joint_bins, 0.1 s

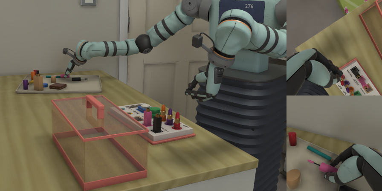R joints 16 49 10 67 27 -99 154, 398 -723 829, 35 -36 -87, -64 -76 6, 6, tips 13 26 104, 13 53 105, 5 36 59. L joints 71 24 -12 41 101 -125 143, 633 145 965, -9 -87 -48, -4 -48 88, 0, tips 10 -34 103, 18 -39 104, 3 -42 105. Torso joints 262. Base. Camera 1363 624 1195, -72 -64 -27, -67 74 4

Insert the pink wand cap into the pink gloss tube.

125 126 123 142 125 118 129 0 128 128 128 128 128 128 128 128 128 128 128 128 128 128 128 128 0 128 128 128 128 128 128 128 128 128 127 128 128 128
